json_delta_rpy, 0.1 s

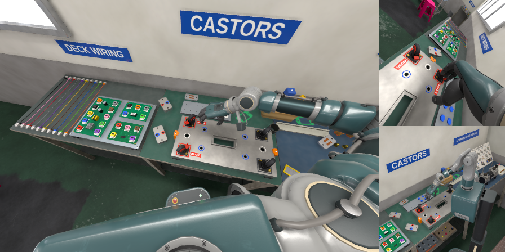R 427 -172 185, 9 -1 -100, 34 94 2, 62, tips 15 8 125, 21 86 125, 4 86 125, -13 87 122, -26 83 111. Base. Head -10 60. Camera 125 -11 718, 49 -9 -87, -17 -98 0

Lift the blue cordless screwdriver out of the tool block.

{"arm": {"position": {"x": 4.1, "y": -18.6, "z": 4.2}, "rotation": {"roll": -0.5, "pitch": -0.7, "yaw": -3.9}}}
